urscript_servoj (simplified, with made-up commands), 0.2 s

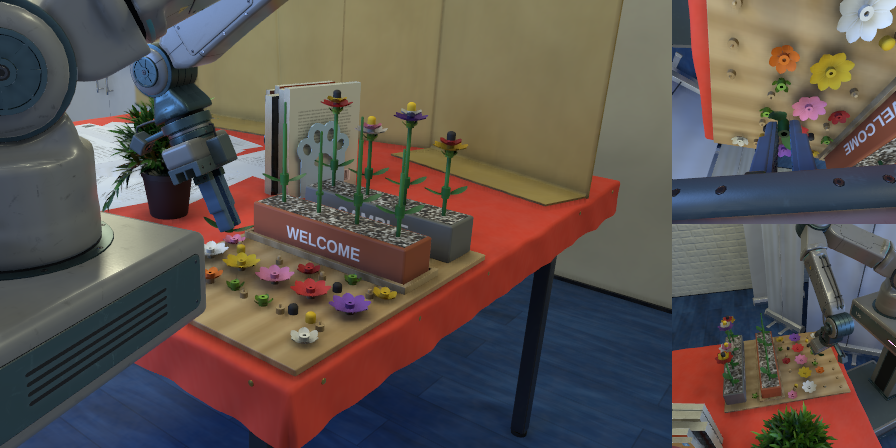R joints -143 -63 -117 132 -87 78 -10, 414 3 112, 1 -43 -90, 99 11 -4, 11. Torso joints 563. Base. Camera -351 -485 442, 86 37 -34, 40 -91 4
servoj([-2.4988, -1.0963, -2.0356, 2.2972, -1.5119, 1.3663, -0.1703])
rq_move(229)
set_torso([0.563])
set_base([0.000, 0.000, 0.0000])

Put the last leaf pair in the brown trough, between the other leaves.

servoj([-2.4487, -1.0243, -1.9779, 2.2472, -1.5257, 1.3692, -0.4281])
rq_move(233)
set_base([0.000, 0.000, 0.0001])
